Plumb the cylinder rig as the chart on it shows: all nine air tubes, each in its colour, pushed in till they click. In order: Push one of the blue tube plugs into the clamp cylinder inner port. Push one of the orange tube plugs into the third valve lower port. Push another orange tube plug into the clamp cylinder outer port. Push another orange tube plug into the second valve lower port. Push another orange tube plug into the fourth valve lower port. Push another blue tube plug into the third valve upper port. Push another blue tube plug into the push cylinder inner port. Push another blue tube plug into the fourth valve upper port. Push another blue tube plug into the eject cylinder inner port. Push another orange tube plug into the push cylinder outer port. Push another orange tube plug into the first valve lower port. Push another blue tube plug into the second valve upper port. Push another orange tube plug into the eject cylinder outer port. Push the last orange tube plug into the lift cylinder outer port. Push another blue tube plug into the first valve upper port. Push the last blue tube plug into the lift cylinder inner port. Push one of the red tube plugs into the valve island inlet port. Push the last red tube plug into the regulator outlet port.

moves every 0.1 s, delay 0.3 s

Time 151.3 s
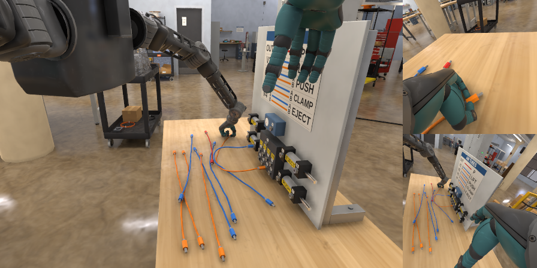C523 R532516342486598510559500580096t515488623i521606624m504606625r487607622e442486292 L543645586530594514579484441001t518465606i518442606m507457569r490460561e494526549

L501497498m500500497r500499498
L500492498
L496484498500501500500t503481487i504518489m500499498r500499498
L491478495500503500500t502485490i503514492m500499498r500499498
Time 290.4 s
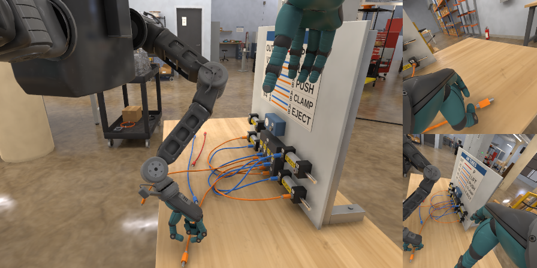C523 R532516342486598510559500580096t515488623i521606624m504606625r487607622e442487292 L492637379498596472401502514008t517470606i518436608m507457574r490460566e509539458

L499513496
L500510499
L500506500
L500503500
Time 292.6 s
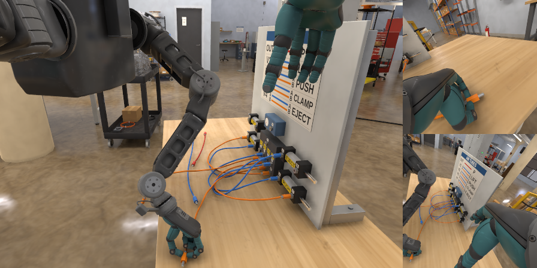C523 R532516342486598510559500580096t515488623i521606624m504606625r487607622e442487292 L491645374498596473401502513001t518465606i519442608m507456567r490459559e503545453

L510468507500491502500t502480487m500499498r500499499e512500523
L517463513500486503500e512504530
L522459517500482503500e512500529
L525458519500479504500
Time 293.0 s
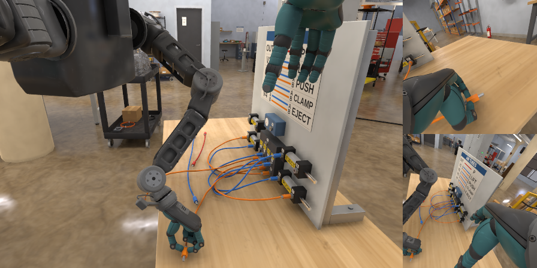C523 R532516342486598510559500580096t515488623i521606624m504606625r487607622e442486292 L492639375498596473401501510001t518465606i518442608m507456565r490458557e505544456

L526459519500478504500
L526461520500478504500
L526466522500477504500
L528474523499475505500e510489515
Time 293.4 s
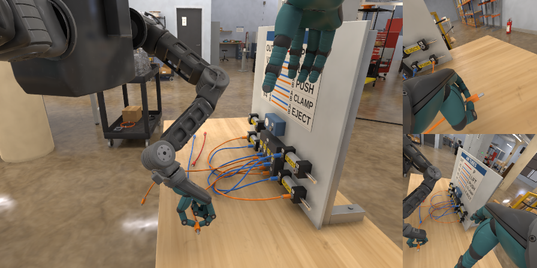C523 R532516342486598510559500580096t515488623i521606624m504606625r487607622e442486292 L500622382500596472401496485001t518465606i518442608m507455563r490458556e511543468

L529482523499474505500e510488514
L531487523498474504500e507491514
L531491524498473504500e508488514
L531492524497473504500e510481513
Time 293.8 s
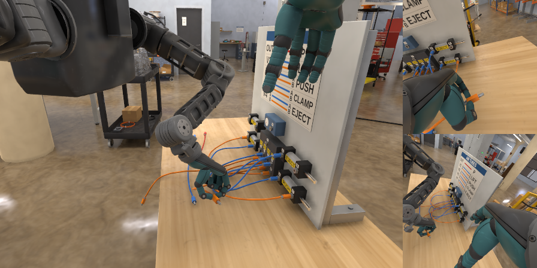C523 R531516342486598510559500580096t515488623i521606624m504606625r487607622e442486292 L512607391504596471413489452001t518465606i518442608m507455563r490458556e516538476

L531492523496473504500e509483514
L531494524496473504500
L531498525497473503500
L531502524496473502500
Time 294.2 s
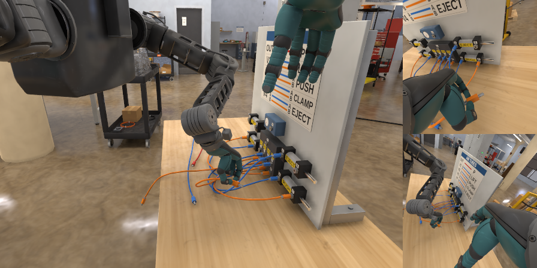C523 R532516342486598510559500580096t515488623i521606624m504606625r487607622e442486292 L525602401510595470440481422001t518465606i518442608m507455563r490458556e520532482

L531504523496473502500
L531505523496474501500
L531505520496478500500
L530507515497484500500
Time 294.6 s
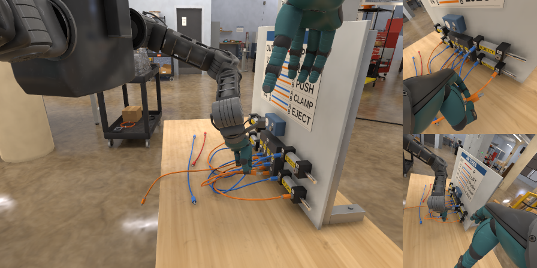C523 R532516342486598510559500580096t515488623i521606624m504606625r487607622e442487292 L539601412518593469477474406001t518465606i518442608m507455563r490458556e521531489

L528508511498490500500
L526509506
L522508503
L516505501
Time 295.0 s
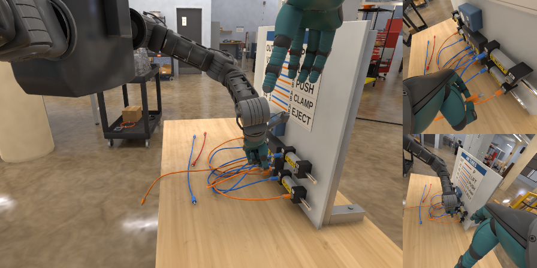C523 R532516342486598510559500580096t515488623i521606624m504606625r487607622e442486292 L553603421527592471508468406001t518465606i518442608m507455563r490458556e520532494

L509503501
hold
hold
hold
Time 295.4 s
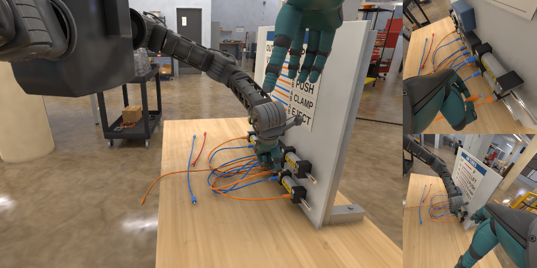C523 R532516342486598510559500580096t515488623i521606624m504606625r487607622e442486292 L562607423528592471512467406001t518465606i518442608m507455563r490458556e520532492

hold
L505500500t502480488i505520485r500499499
L509500500499501499500
L511500499499502499500
L510501500
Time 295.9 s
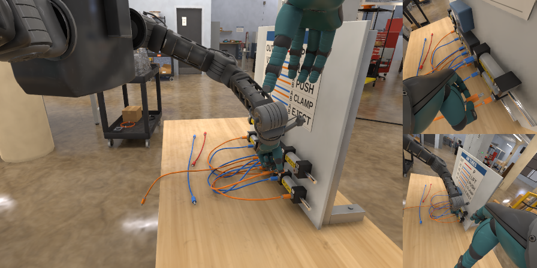C523 R532516342486598510559500580096t515488623i521606624m504606625r487607622e442486292 L563607423528592471511467406001t518465606i518442608m507455563r490458556e520532492

L508500500
L507499501
L506499502
L505500501
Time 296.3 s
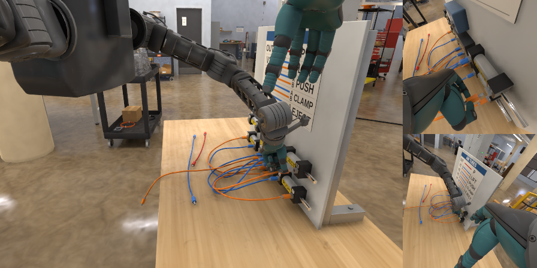C523 R532516342486598510559500580096t515488623i521606624m504606625r487607622e442486292 L567607423528591470509466406001t518465606i518442608m507455563r490457555e520532491

L504500501
hold
hold
L504499502
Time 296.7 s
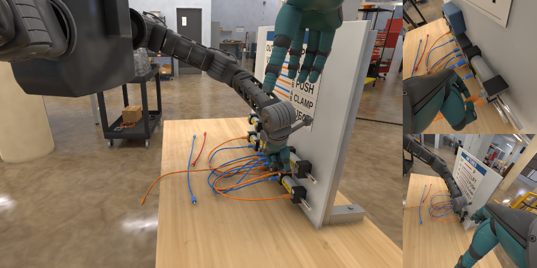C523 R531516342486598510559500580096t515488623i521606624m504606625r487607622e442486292 L570607423528591470509466406001t518465606i518442608m507455563r490457555e520531490

L506498503
L508497503
L510497503
L511497504500499499500i505521484
L513496504
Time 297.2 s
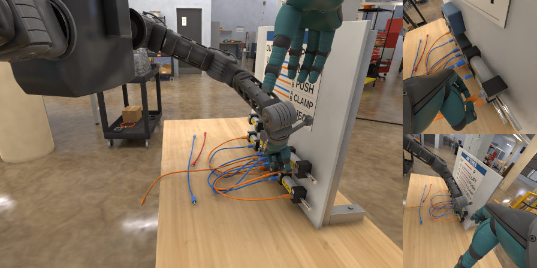C523 R531516342486598510559500580096t515488623i521606624m504606625r487607622e442486292 L570607423528591470509466406001t518465606i518442608m507455563r490457555e520531490

L515496504
L516497504500499498500
L516497505t506480487i505521485
L514496506
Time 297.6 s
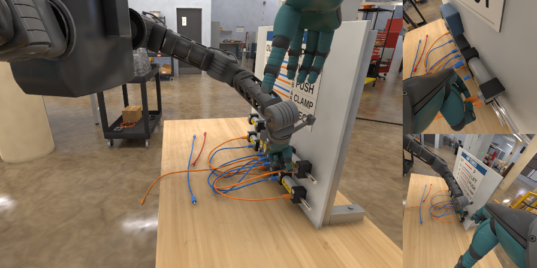C523 R531516342486598510559500580096t515488623i521606624m504606625r487607622e442486292 L572607424528591470509466406001t515465606i518441608m507455563r490457555e521531490

L514496506
L514497505
L509498503501500500500
L503500501500501501500
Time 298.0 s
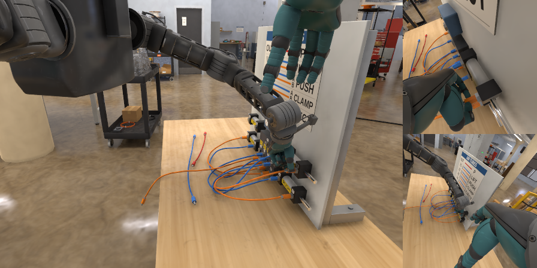C523 R531516342486598510559500580096t515488623i521606624m504606625r487607622e442486292 L573607424529591470509466406001t513465605i518441609m507455563r490457555e521530490

L499501499500501501500
L496502498500501501500
L496502498
hold
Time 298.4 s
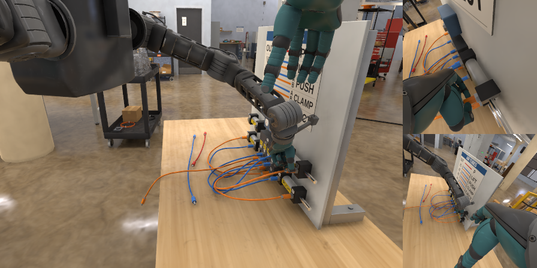C523 R531516342486598510559500580096t515488623i521606624m504606625r487607622e442486292 L574607424528591470509466406001t513465605i518441609m507455563r490457555e521531489

L497502499
hold
Lt504484491i504516489
Lt501494497i501506497
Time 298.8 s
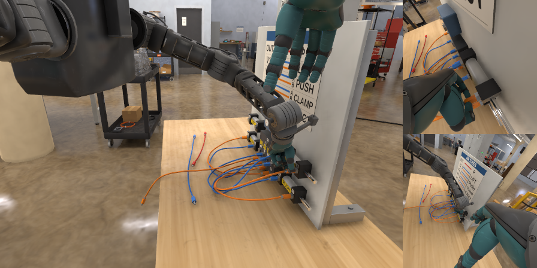C523 R532516342486598510559500580096t515488623i521606624m504606625r487607622e442486292 L573607424528591470509466406001t515465606i518442609m507455563r490457555e521531489

Lt500501500i500499500
Lt500503500i500497500
Lt500505500i500495500
hold
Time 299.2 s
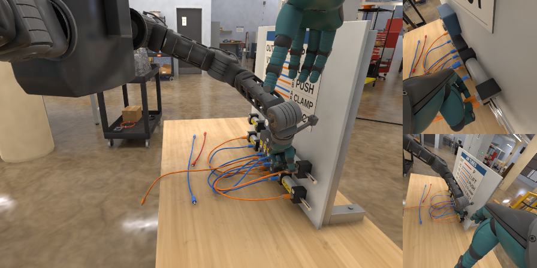C523 R532516342486599510559500580096t515488623i521606624m504606625r487607622e442486292 L573607424528591470509466406001t515465606i518442609m507455563r490457555e521531489

Li500497500m500500501r500501501
Lt501500500m500501505r500502505
Lt502500500m500500506r500503506
L500500499i499500499m500500506r500502506
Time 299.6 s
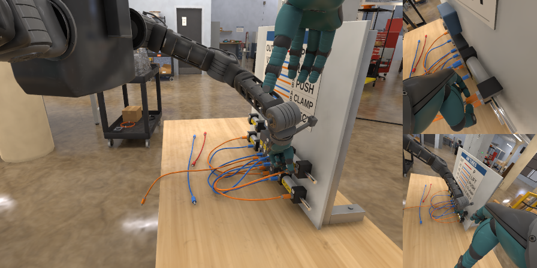C523 R531516342486598510559500580096t515488623i521606624m504606625r487607622e442487292 L572608423527591470509466406008t515470606i518437609m507455563r490457555e520531489

Lm499500506r500501505
Lt501500501r500500504
L499500500
L496498500m500500502
